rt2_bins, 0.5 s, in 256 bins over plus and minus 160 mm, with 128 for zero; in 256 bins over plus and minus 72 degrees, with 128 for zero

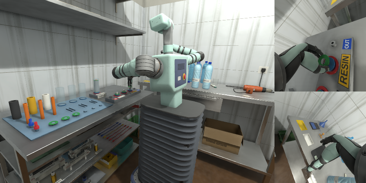R 269 -506 313, 0 0 -100, 50 -87 1, 81, tips 13 -10 103, 18 89 104, 3 90 105. L 511 -190 82, -1 -1 -100, -81 58 0, 39, tips 13 -12 104, 20 -64 105, 5 -64 105. Base. Camera -337 857 393, 56 -78 -26, -81 -59 3

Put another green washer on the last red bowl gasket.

0 128 128 128 128 128 128 0 128 128 128 128 128 128 128 128 128 128 129 107 126 129 128 178 128 128 128 128 128 128 128 128 128 128 128 128
